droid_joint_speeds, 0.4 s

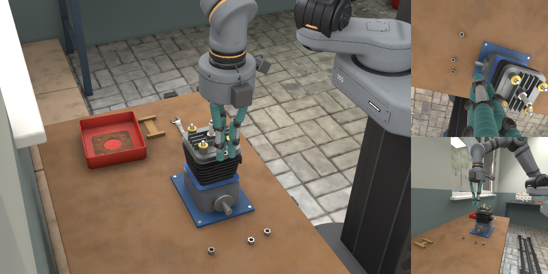R joints 34 -66 29 89 -20 71 -48, 526 123 211, 1 1 -100, 87 -50 0, 12. Torso joints 777. Base. Camera 863 844 852, -30 -74 -61, -92 38 0

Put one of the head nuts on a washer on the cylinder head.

[0.38, -0.03, -0.43, 0.37, -0.04, 0.10, -1.93, 1.00, 0.000, 0.000, 0.000, 0.000]
